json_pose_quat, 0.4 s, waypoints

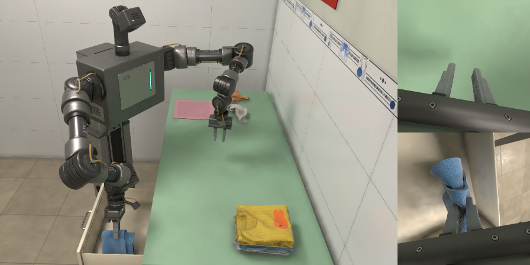R 359 -384 745, 24 -33 -91, 54 -74 41, 9. L 418 253 911, 0 0 -100, -90 -44 0, 30. Base. Camera 1170 -975 1838, -49 69 -53, 80 60 3
{"right": {"position": [0.359, -0.384, 0.745], "rotation": [0.197, 0.930, 0.304, 0.065], "gripper": 0.009}, "left": {"position": [0.418, 0.253, 0.911], "rotation": [0.001, -0.849, 0.528, 0.000], "gripper": 0.030}, "base": [0.000, 0.000, 0.000]}

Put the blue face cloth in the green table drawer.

{"right": {"position": [0.321, -0.334, 0.706], "rotation": [0.213, 0.926, 0.303, 0.072], "gripper": 0.005}}
